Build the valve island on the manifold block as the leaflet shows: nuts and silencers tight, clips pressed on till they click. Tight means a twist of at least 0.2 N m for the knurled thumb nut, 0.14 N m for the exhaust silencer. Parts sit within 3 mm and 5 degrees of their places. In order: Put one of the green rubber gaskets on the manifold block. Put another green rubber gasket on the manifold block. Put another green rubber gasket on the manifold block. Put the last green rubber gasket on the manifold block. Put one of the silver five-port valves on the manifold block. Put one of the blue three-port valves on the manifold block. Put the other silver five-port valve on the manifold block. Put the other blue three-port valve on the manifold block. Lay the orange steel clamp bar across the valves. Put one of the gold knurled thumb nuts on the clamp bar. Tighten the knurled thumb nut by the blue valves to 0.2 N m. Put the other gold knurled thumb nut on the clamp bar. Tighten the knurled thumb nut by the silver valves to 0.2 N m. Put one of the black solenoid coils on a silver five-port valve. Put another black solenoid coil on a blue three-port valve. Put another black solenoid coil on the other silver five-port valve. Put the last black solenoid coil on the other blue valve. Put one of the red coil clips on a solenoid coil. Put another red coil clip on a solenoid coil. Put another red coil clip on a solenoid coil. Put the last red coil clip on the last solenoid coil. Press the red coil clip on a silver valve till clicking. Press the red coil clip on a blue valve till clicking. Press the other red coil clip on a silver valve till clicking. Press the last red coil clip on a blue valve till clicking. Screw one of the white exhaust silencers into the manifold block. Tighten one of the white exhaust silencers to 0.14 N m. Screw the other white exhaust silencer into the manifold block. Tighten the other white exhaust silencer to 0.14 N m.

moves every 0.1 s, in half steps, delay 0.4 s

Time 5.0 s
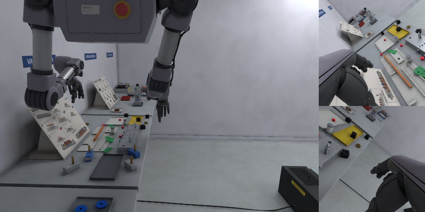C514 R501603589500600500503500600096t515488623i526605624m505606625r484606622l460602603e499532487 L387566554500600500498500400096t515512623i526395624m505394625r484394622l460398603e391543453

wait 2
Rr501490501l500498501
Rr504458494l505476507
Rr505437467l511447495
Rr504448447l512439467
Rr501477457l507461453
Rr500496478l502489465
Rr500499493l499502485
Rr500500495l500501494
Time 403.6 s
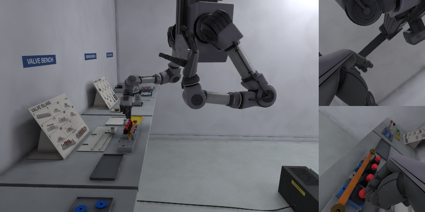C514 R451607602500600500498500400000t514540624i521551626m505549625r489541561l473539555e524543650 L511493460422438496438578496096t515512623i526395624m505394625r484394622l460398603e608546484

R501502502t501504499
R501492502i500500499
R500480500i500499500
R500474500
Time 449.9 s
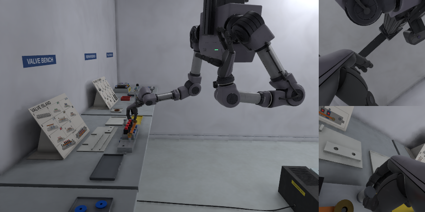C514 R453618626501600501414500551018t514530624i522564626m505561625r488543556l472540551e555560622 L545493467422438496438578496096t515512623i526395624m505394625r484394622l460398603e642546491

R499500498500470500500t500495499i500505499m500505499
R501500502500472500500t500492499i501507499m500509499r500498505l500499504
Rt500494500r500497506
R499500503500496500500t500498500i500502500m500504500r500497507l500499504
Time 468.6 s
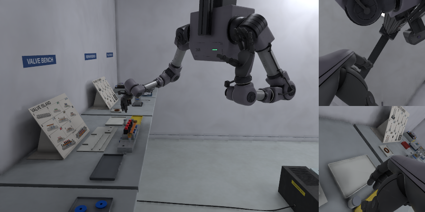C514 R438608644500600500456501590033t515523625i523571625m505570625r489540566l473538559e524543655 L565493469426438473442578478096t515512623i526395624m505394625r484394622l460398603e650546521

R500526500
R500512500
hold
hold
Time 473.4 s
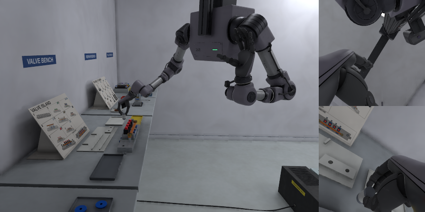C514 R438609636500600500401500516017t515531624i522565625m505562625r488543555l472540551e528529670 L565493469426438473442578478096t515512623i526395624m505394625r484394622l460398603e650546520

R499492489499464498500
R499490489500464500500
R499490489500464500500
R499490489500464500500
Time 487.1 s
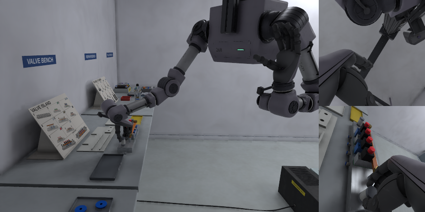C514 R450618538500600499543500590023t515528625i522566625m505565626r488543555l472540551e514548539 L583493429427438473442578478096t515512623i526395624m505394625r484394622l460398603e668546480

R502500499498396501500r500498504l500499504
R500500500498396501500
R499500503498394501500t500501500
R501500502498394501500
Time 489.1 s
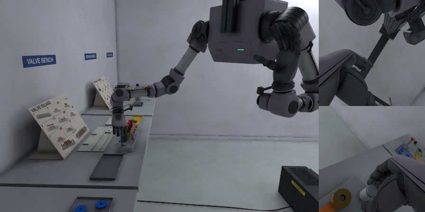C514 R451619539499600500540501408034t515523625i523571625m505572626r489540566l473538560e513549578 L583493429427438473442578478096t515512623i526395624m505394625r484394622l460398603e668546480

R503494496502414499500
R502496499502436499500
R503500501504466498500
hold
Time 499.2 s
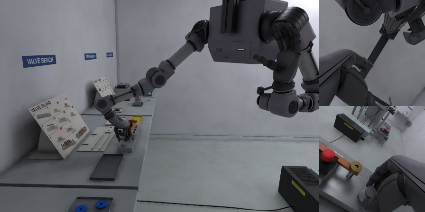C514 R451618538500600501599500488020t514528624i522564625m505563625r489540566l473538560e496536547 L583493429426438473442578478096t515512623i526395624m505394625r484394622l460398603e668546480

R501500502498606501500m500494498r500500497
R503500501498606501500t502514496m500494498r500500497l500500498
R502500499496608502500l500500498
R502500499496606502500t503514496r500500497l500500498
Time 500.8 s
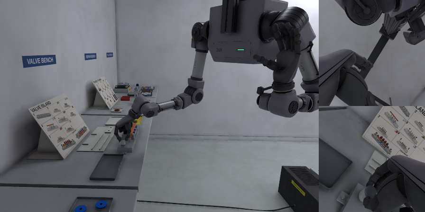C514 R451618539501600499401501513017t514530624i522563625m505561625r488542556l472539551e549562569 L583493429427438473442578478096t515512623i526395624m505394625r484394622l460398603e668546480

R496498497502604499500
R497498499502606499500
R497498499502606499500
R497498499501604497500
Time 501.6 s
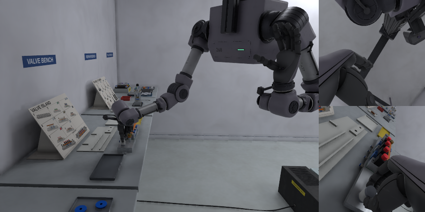C514 R451619538499600500517500599017t514530624i522563625m505561625r488542556l472539551e522552540 L583493429426438473442578478096t515512623i526395624m505394625r484394622l460398603e668546480

hold
R498498501500502500500
hold
hold
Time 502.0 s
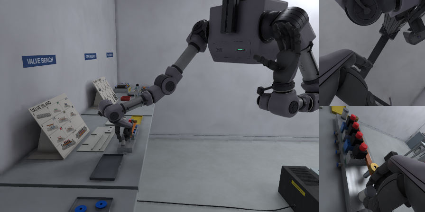C514 R451618538500600500572500569017t514530624i522563625m505561625r488542556l472539551e506542538 L583493429426438473442578478096t515512623i526395624m505394625r484394622l460398603e668546480

Rt503511497i499494498m500496498l500501500
Rt501504499i500498499m500499499
R498496501500498500500t500499500i500501500m500501500l500499500
R498496501500492500500l500499500
R498498501500468500500t500499500i500501500m500501500
R500500500500442500500i500501500
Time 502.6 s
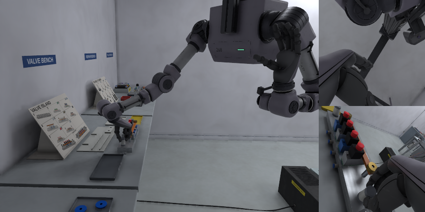C514 R451618538500600500575500566017t514530624i522563625m505561625r488542556l472540551e504540537 L583493429426438473442578478096t515512623i526395624m505394625r484394622l460398603e668546480

R500502500498418501500t500497500i500503500m500502500
R500502500500402500500t500494500i501506500m500508500r500499503l500499502
R502502499501396502500t501494500m500509499r500499505l500499504
R502502499501396502500t501497500m500506499r500499506l500499506
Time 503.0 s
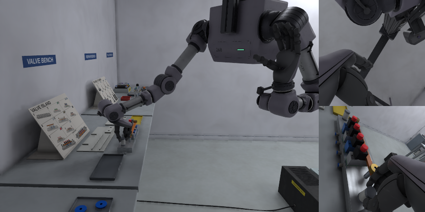C514 R451618538500600500563500578021t514528624i522566626m505563626r488542556l472539551e507542538 L583493429427438473442578478096t515512623i526395624m505394625r484394622l460398603e668546480

R501502502501396502500i500501500m500502500r500499506l500500506
R501502502498398501500m500499500r500499505l500500504
R502502499498398501500
R500500500499394503500m500499500l500500501
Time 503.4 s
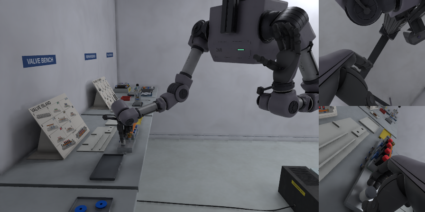C514 R451618538500600500494500600033t515523624i523571626m505571625r488541560l473538554e524554541 L583493429427438473442578478096t515512623i526395624m505394625r484394622l460398603e668546480

R500500500498394501500r500500501
R501500502498394501500
R500502500498394501500
R500502500498396501500
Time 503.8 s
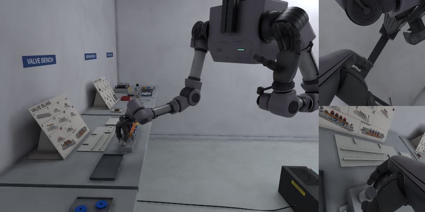C514 R451618538501600500425500566034t515523624i523572626m505571625r489540565l473538559e542561553 L583493429426438473442578478096t515512623i526395624m505394625r484394622l460398603e668546480

R500500500497394499500
R498500501497396499500
R498500501496394497500
R497498499496394497500
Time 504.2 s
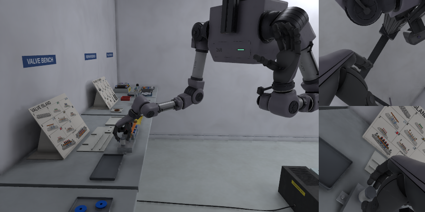C514 R451618538500600502400501492034t515523624i523572626m505571625r489540566l473538559e550562570 L583493429426438473442578478096t515512623i526395624m505394625r484394622l460398603e668546480

R497498499496394497500
R499498498496396497500
R499498498496396497500
R499498498498394496500
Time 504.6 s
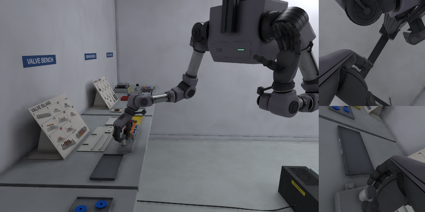C514 R451618539500600502437501423034t515523624i523572626m505571625r489540566l473538559e541557587 L583493429426438473442578478096t515512623i526395624m505394625r484394622l460398603e668546480

R499498498500394496500
R501498497500394496500
R501496497500396496500
R501498497501396497500
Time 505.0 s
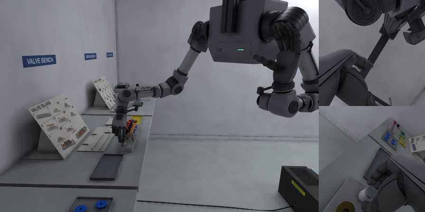C514 R451619539498600501510501401034t515523624i523572626m505571625r489540566l473538559e523552587 L583493429426438473442578478096t515512623i526395624m505394625r484394622l460398603e668546480

R500498496501394497500
R503496496503400496500
R504496498504414498500
R504498498504436498500
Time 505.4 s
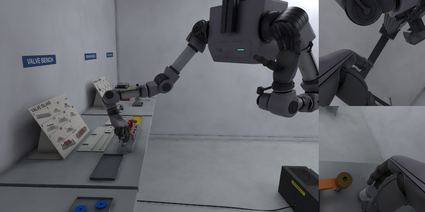C514 R451619539498600499579501439034t515523624i523572626m505571625r489540566l473538559e506545566 L583493429427438473442578478096t515512623i526395624m505394625r484394622l460398603e668546480

R502498499504464498500
hold
hold
hold
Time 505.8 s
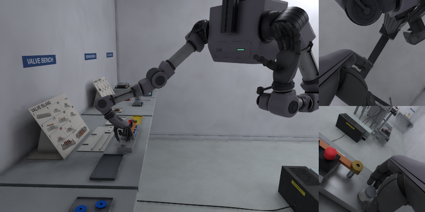C514 R451618538500600499600500504034t515523624i523572626m505571625r489540566l473538559e496535546 L583493429427438473442578478096t515512623i526395624m505394625r484394622l460398603e668546481

R502500499
hold
Rt500503500i500495499m500497500
Rt500504500i499494499m500496500
Rt500504500m500496500
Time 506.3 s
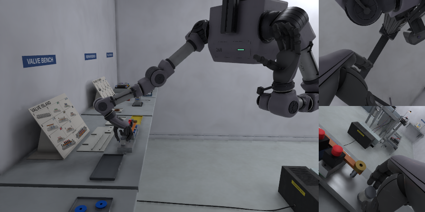C514 R451618538500600500599500513034t515523624i523572626m505571625r489540566l473538559e495533542 L583493429427438473442578478096t515512623i526395624m505394625r484394622l460398603e668546480

Rt500504500i500496500m500496500
R500500500500502500500t500503500m500496500
R500500500500504500500t500503500i500497500m500496500
R500500500500520500500t500499500i500501500m500496500
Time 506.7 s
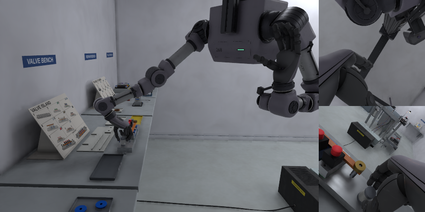C514 R451618538500600500599500513028t515525624i522568625m505569625r489540566l473538559e495533542 L583493429426438473442578478096t515512623i526395624m505394625r484394622l460398603e668546480

R500500500500546500500m500496500
R501500502499570503500m500495500
R501502502499590503500t500505499i500498500m500499499
R501502502498602501500t501511498i500495499m500497498r500500498l500500498
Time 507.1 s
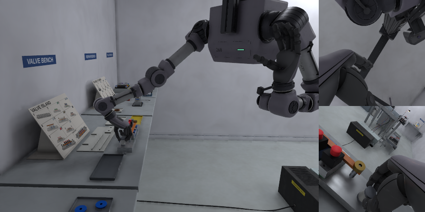C514 R451618538500600500599500512021t515528624i522565625m505564625r489540566l473538559e495533542 L583493429426438473442578478096t515512623i526395624m505394625r484394622l460398603e668546480

R498500501497606499500t502517496i499492498m500495497r500500497
R501500502497606499500m500493497l500500498
R503500501497608499500i499492498m500492497r500500497l500500498
R503500501496606500500r500500497l500500498
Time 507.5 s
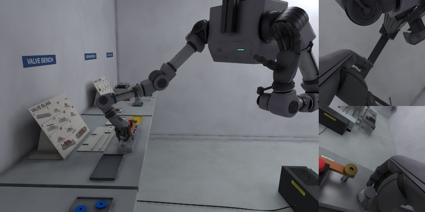C514 R451618538499600501593501463021t515527624i522566625m505561626r489540566l473538559e500540554 L583493429426438473442578478096t515512623i526395624m505394625r484394622l460398603e668546480

R503500501496606502500t503514496l500500498
R503498501498606501500r500500497l500500498
R504498498498606501500
R504500498497604504500r500501497l500501498
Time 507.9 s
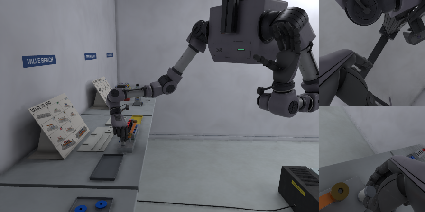C514 R450618538500600502538502408017t514531624i522564625m505561625r489540563l473538557e513549577 L583493429426438473442578478096t515512623i526395624m505394625r484394622l460398603e668546480

R504500498497604504500
R503498496499608503500
R501498497501606502500r500501499l500501498
R501498497501606502500
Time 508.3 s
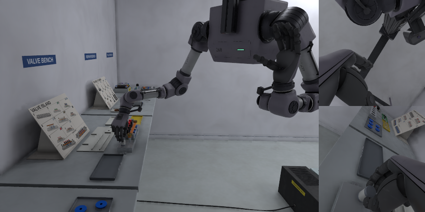C514 R451618539501600501460502408017t514530624i522564625m505561625r489540559l473538554e531554590 L583493429426438473442578478096t515512623i526395624m505394625r484394622l460398603e668546480

R500498496501606502500
R500498496502606504500t503514496i499492498m500494498r500501499l500501499
R500498496502606504500
R498498496503604501500
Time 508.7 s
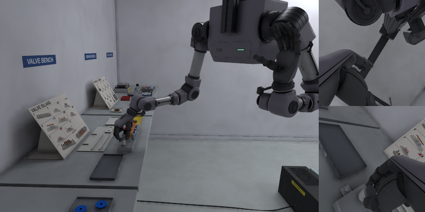C514 R451618539501600500406501465017t514531624i522564625m505560625r488541557l472539552e547560580 L583493429427438473442578478096t515512623i526395624m505394625r484394622l460398603e668546480

R498498496502606499500
R498498496503606501500
R496498497503606501500
R496496497502606499500
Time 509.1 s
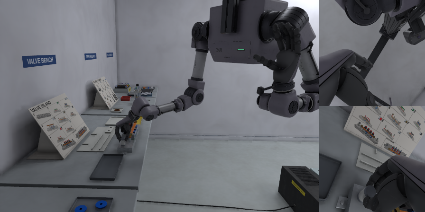C514 R451618539500600499409501542017t514531624i522564625m505560625r488543556l472540551e548562562 L583493429427438473442578478096t515512623i526395624m505394625r484394622l460398603e668546481

R497496499502606499500
R496496500502606499500
R496496500499606498500
R496496502499596498500
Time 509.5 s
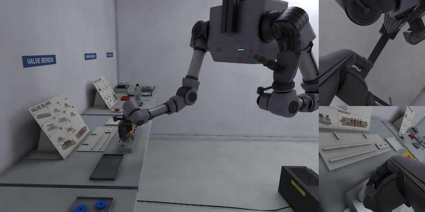C514 R451619538499600499467501594017t514530624i522564625m505560625r488543556l472541551e534558546 L583493429426438473442578478096t515512623i526395624m505394625r484394622l460398603e668546480

R498496501502576499500
R498496501502550499500
hold
hold
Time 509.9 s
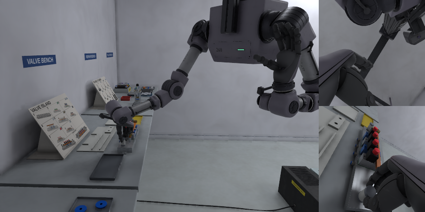C514 R451619538499600499545501589017t514531624i522564625m505560625r488543556l472541551e514548539 L583493429426438473442578478096t515512623i526395624m505394625r484394622l460398603e668546480

hold
Rt503511497i499494498m500496498
Rt501504499i500498499m500499499
R499498503500498500500t500499500i500501500m500501500
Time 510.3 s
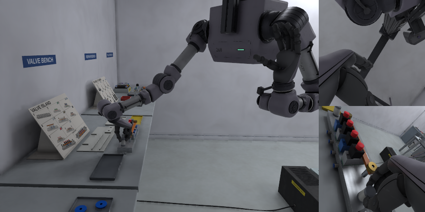C514 R451618538499600500575500566017t514530624i522564625m505560625r488543556l472541551e505541538 L583493429426438473442578478096t515512623i526395624m505394625r484394622l460398603e668546480

R499498503500492500500
R498498501500468500500i500501500m500501500
R498498501500442500500t501500500i500501500m500501500
R500500500500420500500t500498500i500503500m500502500
R500502500500402500500t500493500i501506500m500508499r500499503l500499502
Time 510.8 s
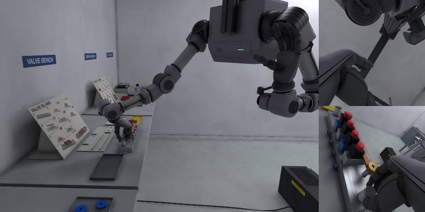C514 R451618538500600500574500567020t514529624i522565625m505561625r488543556l472541551e505541538 L583493429426438473442578478096t515512623i526395624m505394625r484394622l460398603e668546480

R502502499501398502500m500510499r500499505l501498505
R502502499501396502500t500496500i500503500m500507499r500499505l501498506
R502502499501396502500m500502500r500499506l500498506
R500500500501394502500t500501500r500499505
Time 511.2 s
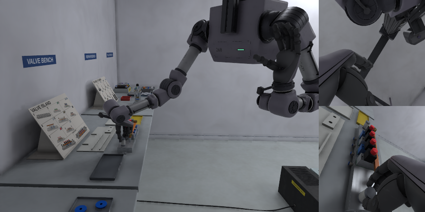C514 R451618538500600499534501594024t515527624i522567625m505564626r488543556l472541551e514548539 L583493429427438473442578478096t515512623i526395624m505394625r484394622l460398603e668546480

R502500499500396500500r500499504l500500503
R500502500498396501500
R500502500498394501500l500500501
R501500502498394501500
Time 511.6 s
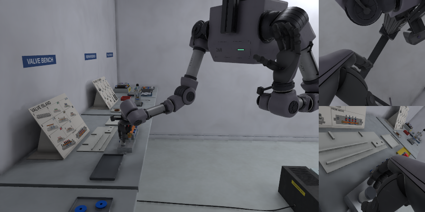C514 R451618538500600500456500590035t515522624i523571625m505572625r489541563l473538558e534558546 L583493429427438473442578478096t515512623i526395624m505394625r484394622l460398603e668546480

R500500500496394502500
R500500500496396502500
R500500500497396499500
R498500501497396499500
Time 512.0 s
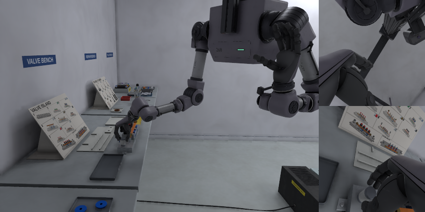C514 R451618538501600501405501531034t515523624i523571625m505572625r489540566l473538560e548562561 L583493429426438473442578478096t515512623i526395624m505394625r484394622l460398603e668546480

R497498499497394499500
R499498498497394499500
R499498498496394497500
R498498501498394496500
